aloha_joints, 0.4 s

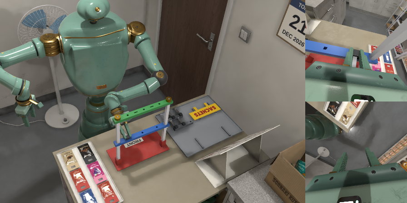R joints 94 76 -82 108 -128 121 -69, 398 -411 352, 1 0 -100, 87 -49 0, 55. L joints 69 14 -98 98 43 -111 -42, 532 39 219, 85 14 -52, 16 -99 0, 19. Torso joints 453. Base. Camera 1556 -291 1543, -65 29 -70, 35 94 7
[1.206, 0.251, -1.709, 1.719, 0.747, -1.937, -0.737, 0.17, 1.634, 1.329, -1.440, 1.886, -2.243, 2.103, -1.212, 0.50, 0.453, 0.000, 0.000, 0.000]

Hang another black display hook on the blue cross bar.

[1.200, 0.257, -1.698, 1.743, 0.761, -1.960, -0.728, 0.29, 1.634, 1.330, -1.440, 1.886, -2.243, 2.103, -1.212, 0.50, 0.453, 0.000, 0.000, 0.000]
